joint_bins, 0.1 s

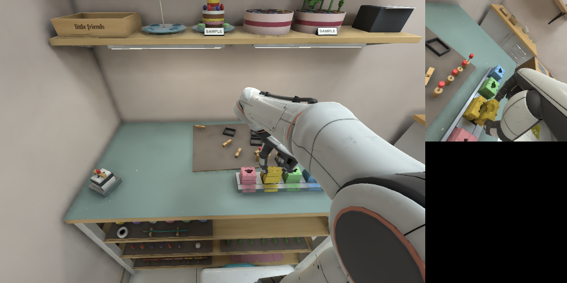R joints -4 -6 118 -63 96 72, 443 -91 107, -13 4 -99, 0 -100 -4, 29, tips 22 32 177, 22 102 178, 9 64 89, -15 61 80, -31 60 72. Torso joints 326. Base. Camera 25 153 621, 75 -3 -66, -3 -100 0

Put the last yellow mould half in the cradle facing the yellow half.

127 134 125 126 130 130 27 128 128 128 128 128 128 128 128 128 128 128 128 128 128 128 128 128 128 128
